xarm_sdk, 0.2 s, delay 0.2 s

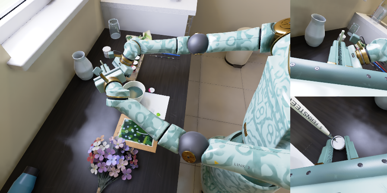R 789 -138 24, 45 47 -76, 72 -69 0, 28. L 785 -84 177, 58 -80 -19, -77 -61 20, 4. Camera 490 400 696, 14 -58 -80, -97 -22 -1
right.set_servo_cartesian([788.7, -138.1, 24.2, -179.7, -40.8, 45.9])
right.set_gripper_position(219)
left.set_servo_cartesian([785.1, -84.2, 177.0, 133.8, -74.2, -6.7])
left.set_gripper_position(33)

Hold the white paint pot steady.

right.set_servo_cartesian([788.7, -137.9, 23.3, -179.8, -40.8, 46.0])
right.set_gripper_position(201)
left.set_servo_cartesian([786.1, -65.0, 140.9, 97.4, -71.9, 28.1])
left.set_gripper_position(0)
